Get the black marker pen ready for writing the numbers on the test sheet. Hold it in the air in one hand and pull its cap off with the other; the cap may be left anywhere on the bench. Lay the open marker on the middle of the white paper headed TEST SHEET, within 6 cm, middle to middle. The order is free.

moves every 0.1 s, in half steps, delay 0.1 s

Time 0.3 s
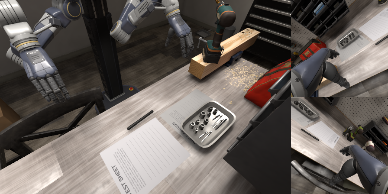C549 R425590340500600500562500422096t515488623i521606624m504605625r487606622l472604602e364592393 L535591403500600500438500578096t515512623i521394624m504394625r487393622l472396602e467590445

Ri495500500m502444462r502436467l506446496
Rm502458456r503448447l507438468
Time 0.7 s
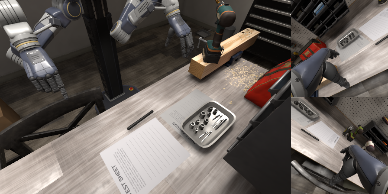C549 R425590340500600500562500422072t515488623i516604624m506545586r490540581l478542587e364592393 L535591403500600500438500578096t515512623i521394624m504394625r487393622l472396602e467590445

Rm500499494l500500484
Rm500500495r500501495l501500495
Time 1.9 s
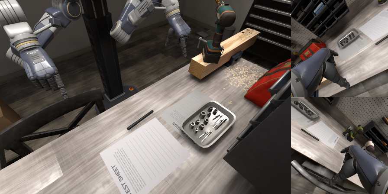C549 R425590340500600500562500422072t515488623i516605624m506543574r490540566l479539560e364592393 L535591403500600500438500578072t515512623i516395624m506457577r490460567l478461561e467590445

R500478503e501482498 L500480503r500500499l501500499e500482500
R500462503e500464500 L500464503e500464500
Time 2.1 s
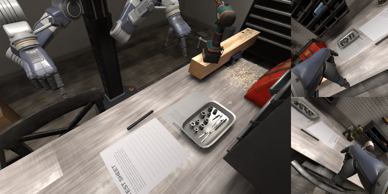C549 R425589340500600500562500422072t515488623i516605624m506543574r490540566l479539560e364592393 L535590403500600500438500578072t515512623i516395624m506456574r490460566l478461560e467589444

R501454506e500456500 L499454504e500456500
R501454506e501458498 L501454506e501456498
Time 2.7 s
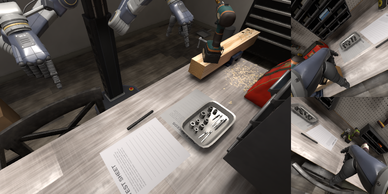C549 R425577340500600500562500422072t515488623i516605624m506543574r490540566l479539560e364580393 L535578403500600500438500578072t515512623i516394624m506456574r490460566l479461560e467577445

hold
hold
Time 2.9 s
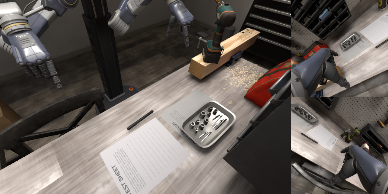C549 R425577340500600500562500422072t515488623i516605624m506543574r490540566l479539560e364580393 L535578403500600500438500578072t515512623i516394624m506456574r490460566l479461560e467577445

hold
R516500505t500507501i499493501 L497496500498506499500t500493502i500507502
R536506506t500512501i500489501 L494494498494512498500t500488501i500511501
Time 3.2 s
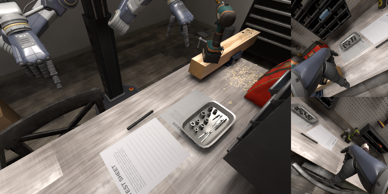C549 R425577340500600500562500422071t515488623i516605624m506543574r490540566l479539560e364580393 L535578403500600500438500579072t515512623i516395624m506456574r490460566l479461560e467577445

R555514508t500513501i500488501 L493494497493516497500t500489501i500512501
R568522508t500511498i500487493 L491496495493520497500t500490499i500512495
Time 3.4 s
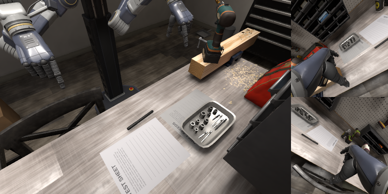C549 R430579340500600500562500422058t515497624i515596625m506543574r490540566l479539560e367580391 L534578402501600498442503582058t515504625i516404626m506456574r490460566l479461560e467578445

R573530508499498502500t500511492i500487487 L489496491491524498500t500491495i500512488
R575536509t501514483i501487483 L489496491490526497500t500489488i500513483
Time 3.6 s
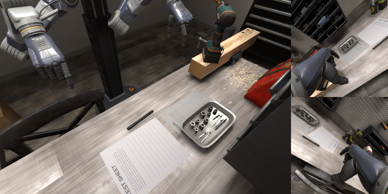C549 R438582341500600500563500422046t515504623i515587622m506543574r490540566l479539560e371581389 L533577401502600495450506586049t515498624i516412623m506456574r490460566l479461560e467578445

R575538509i501490489 L488496493491526495500t501488484i501510487
R575538509t500510490i501490495e537514486 L488496493491526495500t501490486i501510493
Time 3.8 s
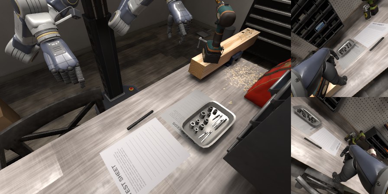C549 R444585341499600500563501422036t516511617i516580613m506543574r490540566l479539560e374582388 L532577400503600491456509590039t516492620i516419614m506456574r490460566l479461560e467578445

R575540509498498499500t500505498i500500499e536510488 L488494493490526497500t501488492i501508498
R572542509t500510497i501492497m500500498r500501498l500501498e536512490 L489494494490526497500t500494497i501504498m500500499r500500499l500500499
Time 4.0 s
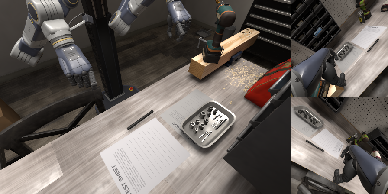C549 R455591342499600500563500423025t516518608i516573608m506543574r490540566l479539560e380584385 L530577398504599487468514594027t517483608i517426608m506456574r490460566l479461560e467579445

R571544508t500503499i500497500m501500500r500501500l501500500 L489494494490524497500i500502500m500500501r500499500
R571546508t500502499m500500501 L489496491490524497500t500499500i500501501m500500501
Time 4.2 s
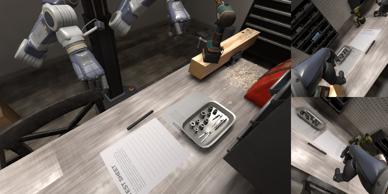C549 R461594343499600500564500423023t516521607i516574607m506543574r490540566l479539559e382585385 L529576397504599484476517596021t517479606i517429607m506456574r490460566l479461560e468578445

R568548508t501500500i500500501r500500501l500500501 L489496491491526495500t500498500
R568548508t501501500 L488494493493526497500t500497500l500500501e505494494
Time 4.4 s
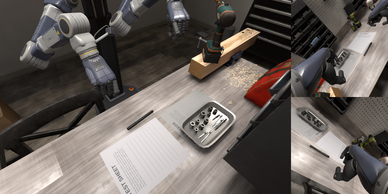C549 R469600343499600500564500423019t516523606i517570608m506543574r490541566l479539559e387586384 L528576396503598480485521597020t517478606i517430607m506457575r490460566l479461559e468579445

R566550507498498499500t500506498i501493497m500500499r500500499l500500499 L488494493491526498500t500493498i501507497m500500498r500500499l500500499e506490492
R565552508t500501500i500499500m500500499r500499500l501500500 L489494491490526497500t500499500i500501500m500500499r500501500l500500501
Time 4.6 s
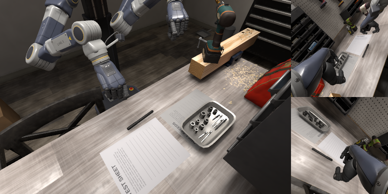C549 R478607344499600500564500423018t517524606i517570608m506543575r490540566l478539560e394589383 L526575394502597476498524597018t517476606i517430608m506457575r490459566l478461559e469578444

R563554507i500501501m500501500 L491496492490526497500i500499500
R561558508m500500501l500500501 L489496494490526497500m500500501
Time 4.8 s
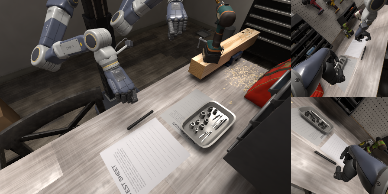C549 R484611344499600500565500424013t517526605i518566606m506543574r490540566l479539559e397590383 L525575393501596473505527596013t517473605i518434606m506457574r490460566l478461559e470577444

R556560507500498500500e537508502 L488496493490524497500l501500500
R553562507r500501500e534506502 L489494491490524497500
